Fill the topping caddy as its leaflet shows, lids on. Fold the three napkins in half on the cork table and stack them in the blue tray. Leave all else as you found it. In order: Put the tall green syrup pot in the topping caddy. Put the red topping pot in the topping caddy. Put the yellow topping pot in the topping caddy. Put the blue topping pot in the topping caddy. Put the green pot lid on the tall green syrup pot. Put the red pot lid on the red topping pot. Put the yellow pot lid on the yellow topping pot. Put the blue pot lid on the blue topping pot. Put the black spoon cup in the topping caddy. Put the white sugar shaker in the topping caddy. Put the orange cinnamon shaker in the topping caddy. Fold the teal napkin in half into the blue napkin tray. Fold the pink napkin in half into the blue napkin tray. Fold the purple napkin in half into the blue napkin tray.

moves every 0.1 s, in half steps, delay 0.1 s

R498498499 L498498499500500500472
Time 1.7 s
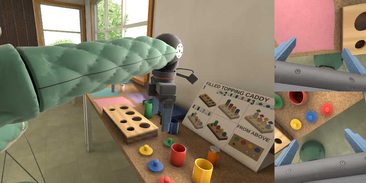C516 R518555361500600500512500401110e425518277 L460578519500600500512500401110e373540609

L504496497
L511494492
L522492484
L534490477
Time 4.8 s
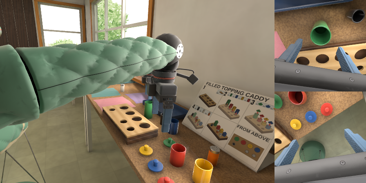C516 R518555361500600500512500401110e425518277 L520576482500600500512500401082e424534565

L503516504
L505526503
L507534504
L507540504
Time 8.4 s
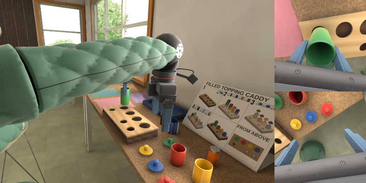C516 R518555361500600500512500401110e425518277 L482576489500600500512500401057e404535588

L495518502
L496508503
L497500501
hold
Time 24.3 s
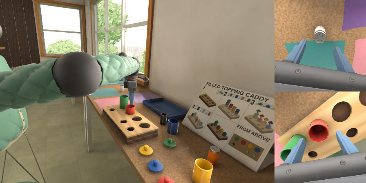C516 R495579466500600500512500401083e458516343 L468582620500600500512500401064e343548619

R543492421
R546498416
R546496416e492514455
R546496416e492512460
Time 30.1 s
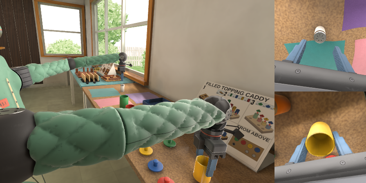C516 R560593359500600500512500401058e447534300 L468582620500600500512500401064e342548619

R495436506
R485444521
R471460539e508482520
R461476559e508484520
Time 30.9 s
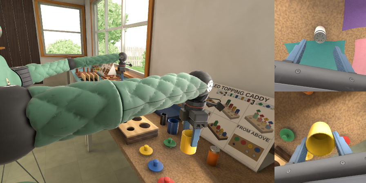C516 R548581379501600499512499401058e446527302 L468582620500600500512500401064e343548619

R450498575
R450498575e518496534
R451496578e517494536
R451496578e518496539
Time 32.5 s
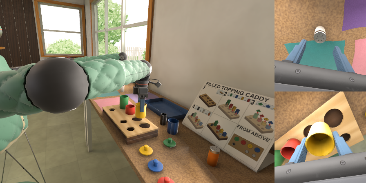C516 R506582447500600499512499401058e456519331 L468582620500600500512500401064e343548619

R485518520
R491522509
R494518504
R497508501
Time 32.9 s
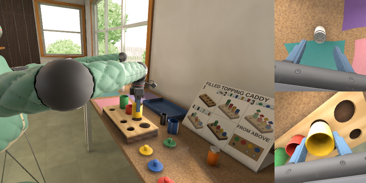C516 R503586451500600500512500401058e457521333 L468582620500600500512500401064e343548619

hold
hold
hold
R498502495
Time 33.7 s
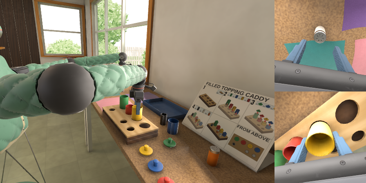C516 R503590451500600500512500401058e457523333 L468582620500600500512500401064e343548619

R498514499
R496516498
R496516498
R499514497
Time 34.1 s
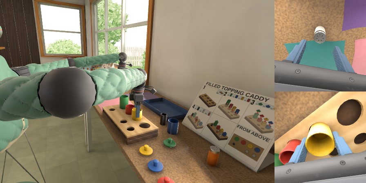C516 R503594451500600500512500401058e458525333 L468582620500600500512500401064e343548619

R499510497
R498504499
Re505502516
hold
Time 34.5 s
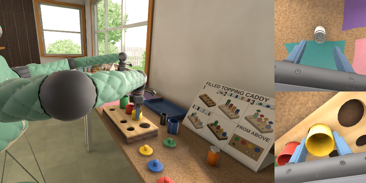C516 R503595451500600500512500401058e458525333 L468582620500600500512500401064e343548619

hold
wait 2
R499498497500500500515
hold
hold
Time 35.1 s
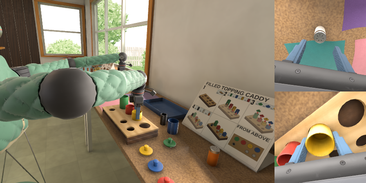C516 R503595451500600500512500401070e458525333 L468582620500600500512500401064e343548619

hold
hold
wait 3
R499488497
R499476497
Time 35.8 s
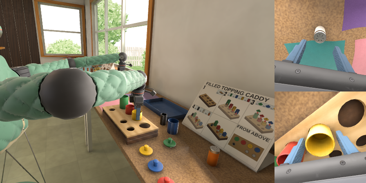C516 R503595451500600500512500401073e458525333 L468582620500600500512500401064e343548619

R496460498
R498448499500500500508
R508442497
R520444492
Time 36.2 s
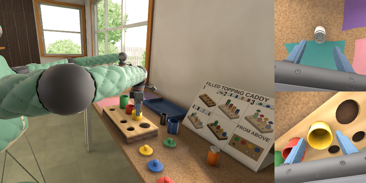C516 R503586451500600500512500401081e457521333 L468582620500600500512500401064e343548619

R544464484
R565482479e508506524
R577492477e510514528
R584494476e512518533
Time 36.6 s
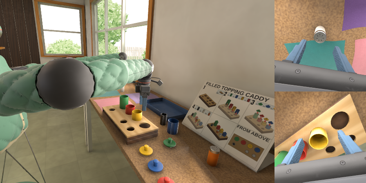C516 R515580448500600500512500401081e457520335 L468582620500600500512500401064e343548619

R583498475e513520536
R583498475e515520541
R578498475e516524544
R573500477e515524546
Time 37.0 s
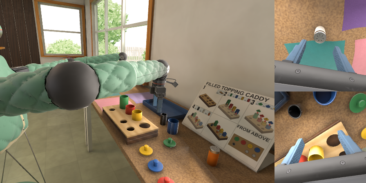C516 R536580443499600500512500401081e459523341 L468582620500600500512500401064e343548619

R563508483e514524548
R548516486
R538524488
R532526490
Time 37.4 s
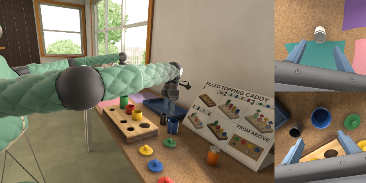C516 R547583440500600500512500401081e461527346 L468582620500600500512500401064e343548619

R522520491
R513514493
R507506495
R501500498
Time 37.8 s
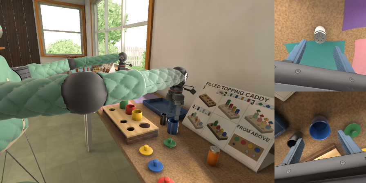C516 R552588439500600500512500401081e462529348 L468582620500600500512500401064e342548619

hold
hold
R499506497
R499516497
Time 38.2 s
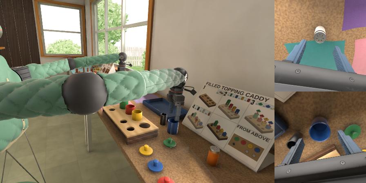C516 R552588439500600500512500401081e462530348 L468582620500600500512500401064e342548619

R499528497
R499534497
R498536499
R500534500
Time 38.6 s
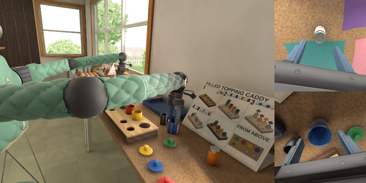C516 R552595439500600499512499401081e463533348 L468582620500600500512500401064e342548619

R500528500
R498518499
hold
R497500496
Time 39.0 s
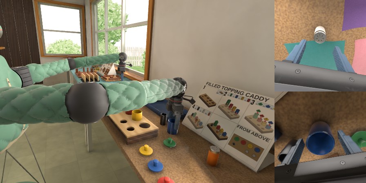C516 R552601439500600499512499401081e463536348 L468582620500600500512500401064e342548619

R499498497502500501470
hold
hold
hold
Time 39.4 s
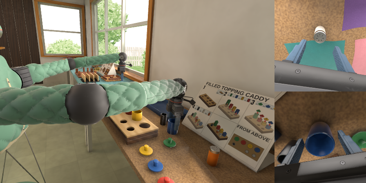C516 R553601439499600500512500401066e463536348 L468582620500600500512500401064e342548619

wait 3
R496496498500500500490
hold
hold
R499496497
hold
hold
R496486498
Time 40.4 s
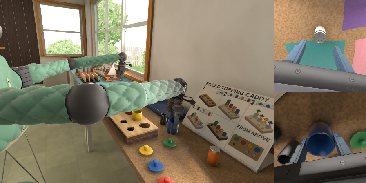C516 R552601439499600500512500401058e463536348 L468582620500600500512500401064e342548619

R496476498
R499462497
R499454497
R496442498e499478524
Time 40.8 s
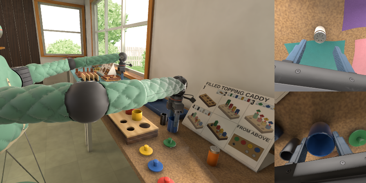C516 R553596439499600500512500401058e463533348 L468582620500600500512500401064e342548619

R492438498
R479442496
R462452491
R441470488
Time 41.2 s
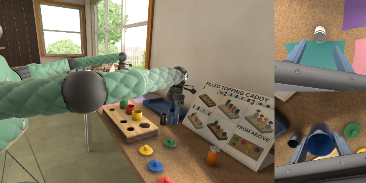C516 R549584439500600500512500401058e461526345 L468582620500600500512500401064e342548619

R424486486500500500500
R418494485
R415496486
R417498486e488494462
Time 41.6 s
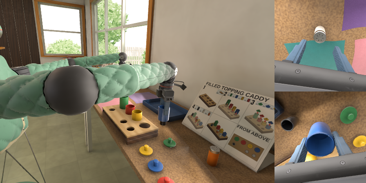C516 R533581436501600500512500401058e457523331 L468582620500600500512500401064e342548619

R421498487
R432498488
R445504489
R461512493
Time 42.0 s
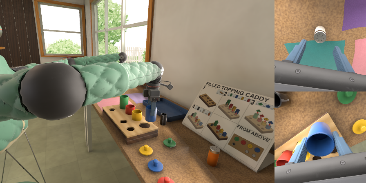C516 R516581433500600500512500401058e454521322 L468582620500600500512500401064e343548619

R475518496
R488520496
R495516497
R496508498
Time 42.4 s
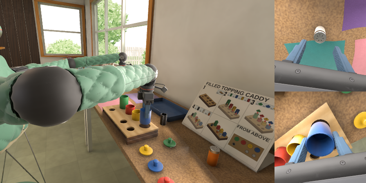C516 R513586433500600500512500401058e454523320 L468582620500600500512500401064e343548619

hold
hold
R497500496
R497506496
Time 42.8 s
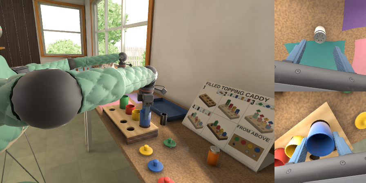C516 R513587433500600500512500401058e454524320 L468582620500600500512500401064e343548619

R499512497
R498514499
R498514499e508510515
R498514499e508510515
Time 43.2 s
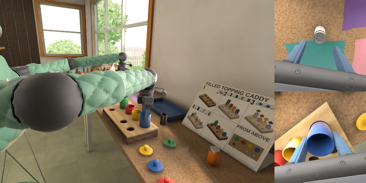C516 R513591433500600500512500401058e454525320 L468582620500600500512500401064e343548619

R498514499e507512513
R497516496
R497514496
R499510497
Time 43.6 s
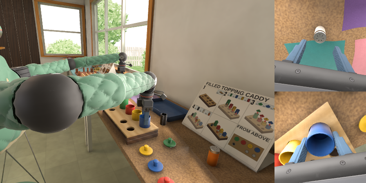C516 R513595432500600500512500401058e454526320 L468582620500600500512500401064e343548619

R498506499
R498500499
hold
hold
R499498497500500500515
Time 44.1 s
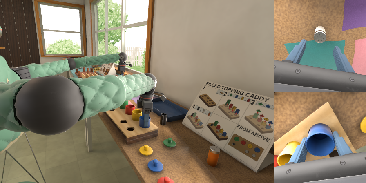C516 R513595433500600500512500401058e454527320 L468582620500600500512500401064e343548619

hold
hold
hold
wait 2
R498486499
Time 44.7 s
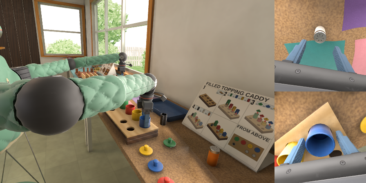C516 R513595433500600500512500401073e454527320 L468582620500600500512500401064e343548619

R498474499
R496460498
R498452495500500500474
R507446490
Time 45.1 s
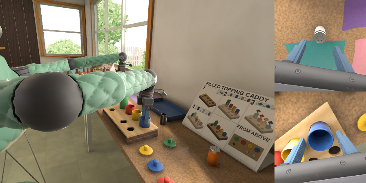C516 R513588432500600500512500401073e454524320 L468582620500600500512500401064e343548619

R517450484
R533470470
R552490457e503506504
R557502451
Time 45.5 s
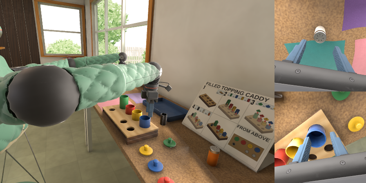C516 R521582427500600500512500401047e453522319 L468582620500600500512500401064e343548619

R557504451
R553504453
R553504453
R548510459
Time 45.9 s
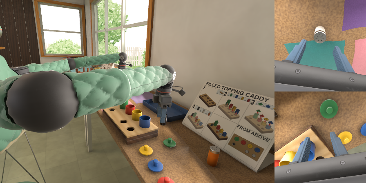C516 R534583416499600500512500401047e453525318 L468582620500600500512500401064e343548619

R537520467
R525530477
R515538483
R511540488e511524514
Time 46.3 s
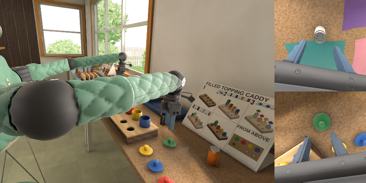C516 R541590411499600500512500401047e454529318 L468582620500600500512500401064e343548619

R506538492e511522517
R503530495e510520516
R502522496
R501508498
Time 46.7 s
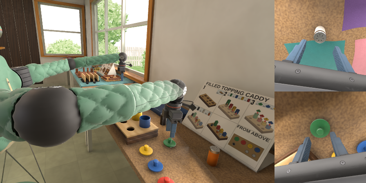C516 R542598410499600500512500401047e455532318 L468582620500600500512500401064e342548619

R499500497
hold
hold
R498504499
R498512499
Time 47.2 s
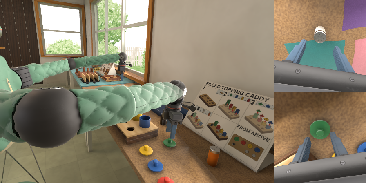C516 R542598410500600500512500401047e455532318 L468582620500600500512500401064e343548619

R499520497
R499522497
R499526497
R498524499
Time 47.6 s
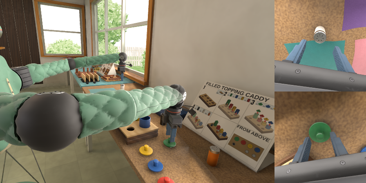C516 R542605410500600500512500401047e455535318 L468582620500600500512500401064e343548619

R498520499
R498512499
R499506497
hold
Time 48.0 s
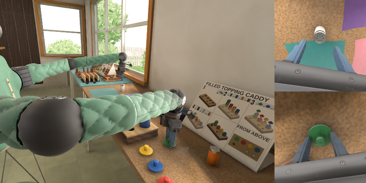C516 R543608410500600500512500401047e456537318 L468582620500600500512500401064e343548619

hold
R496496498501500498466
hold
R499496497500500500500
hold
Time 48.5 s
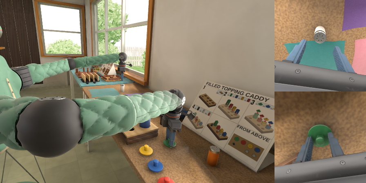C516 R542608410500600500512500401019e455537318 L468582620500600500512500401064e342548619

R498498499
hold
R496498498500500500492
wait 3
R499488497
